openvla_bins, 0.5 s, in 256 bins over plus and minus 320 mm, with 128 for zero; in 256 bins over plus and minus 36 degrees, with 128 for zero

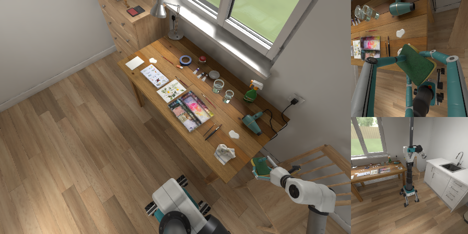R 450 252 910, -4 -7 100, 8 99 7, 42, tips 0 -16 199, 30 17 199, -28 15 199. Base. Camera 1966, 0 -45 -89

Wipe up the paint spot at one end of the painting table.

126 108 161 136 112 100 40 128 128 128 128 128 128 128 128 128 128 128 128
